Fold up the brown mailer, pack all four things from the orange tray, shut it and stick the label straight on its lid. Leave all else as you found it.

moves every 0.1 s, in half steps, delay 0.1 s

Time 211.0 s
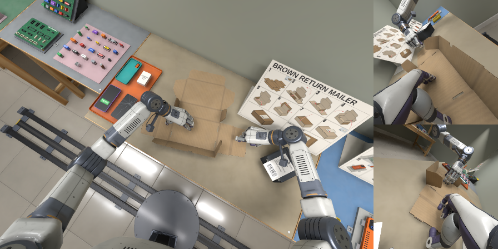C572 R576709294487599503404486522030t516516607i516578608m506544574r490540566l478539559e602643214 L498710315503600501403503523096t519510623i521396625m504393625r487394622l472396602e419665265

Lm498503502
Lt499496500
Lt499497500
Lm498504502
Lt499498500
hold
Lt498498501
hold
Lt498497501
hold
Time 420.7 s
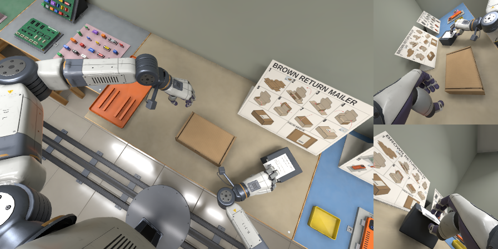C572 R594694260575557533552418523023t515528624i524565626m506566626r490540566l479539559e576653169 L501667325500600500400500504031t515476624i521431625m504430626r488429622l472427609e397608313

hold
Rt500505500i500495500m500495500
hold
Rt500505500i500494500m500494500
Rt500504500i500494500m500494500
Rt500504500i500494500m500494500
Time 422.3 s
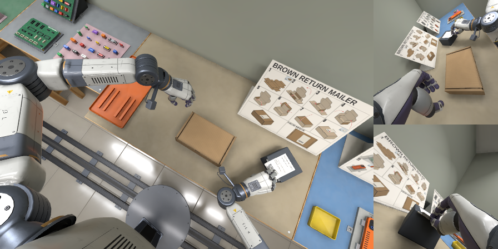C572 R594693260575556534552417522000t515542623i522553625m507554625r490540562l479539556e576652169 L501666325500600500400500504031t515476624i521431625m504430626r488429622l472427609e397608313

Rt504529484r500500497l500500498
Rr500501497l500500498
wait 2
Rm498481488r499501499l500501499
R500506500
R503494499
R504484500r500501499l500501499
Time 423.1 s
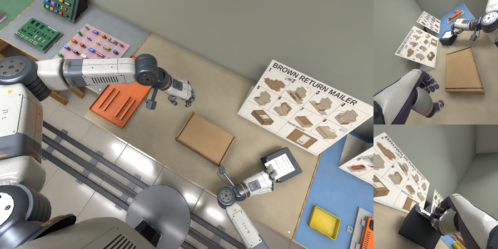C572 R594693260575556534552417523000t514542623i522553625m506553625r490541557l479541552e576653169 L501667325500600500400500504031t515476624i521431625m504430626r488429622l472427609e397608313

R506476501
R506468501e516482499
R508460502
R513454504
R516448508t504527485i497481490r500501499
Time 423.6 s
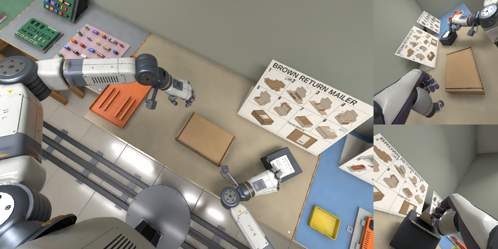C572 R596685261575557534552418523000t515543622i522552625m506552624r490542556l478542551e579649168 L501666325500600500400500504031t515476624i521431625m504430626r488429622l472427609e397608313

R518448509
R520444510
R522440511i496483491e522470500
R525436512
R526440511
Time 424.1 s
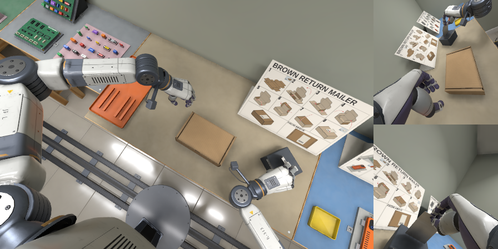C572 R601670263575557533552418523000t515543622i522552625m506552624r490543556l478542551e584643167 L501666325500600500400500504031t515476624i521431625m504430626r488429622l472427609e397608313

R514464507t504527486i498481490
R504488502
hold
R500500500
hold
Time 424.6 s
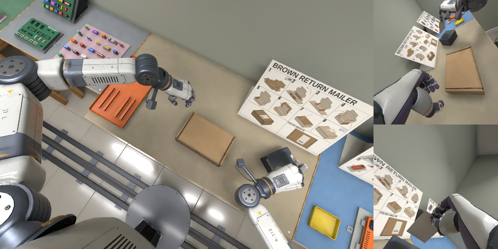C572 R603663265575557534552418523000t514543622i521552625m506552624r490543556l478542551e587640167 L501667325500600500400500504031t515476624i521431625m504430626r488429622l472427609e397608313

hold
R503502499
hold
hold
Rt503526486
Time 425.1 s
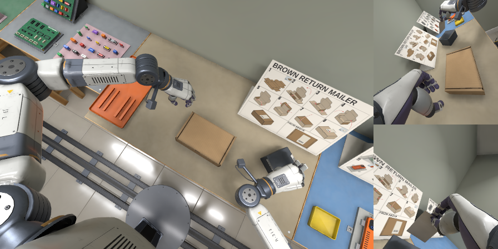C572 R604664264575557534552418523000t514543622i521552625m506552624r490543556l478542551e587640167 L501667325500600500400500504031t515476624i521431625m504430626r488429622l472427609e397608313

hold
hold
R479500507500494500500 L471504499500494500500
R446498520500486500500 L429508499500484500500
R419494529500480500500e491512522 L426508497500484500500
R411494532500478500500e491512527 L459502498
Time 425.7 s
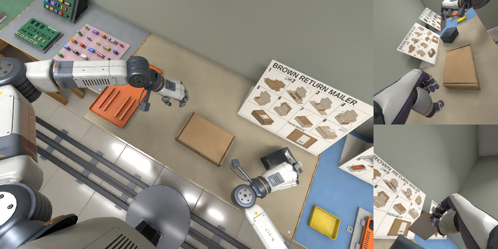C572 R597664267572557538551418526000t514543622i521552625m506552624r490543556l478542551e586641168 L492668325500600500400500496031t515476624i521431625m504430626r488429622l472427609e391607311

R415496532500478500500e489514528
R421498533500478500500e487516527 L504502500
R420498532499478502500e486514529
R415496532502478501500t502525487i497481490e482516531
R414494529502480501500e482516531
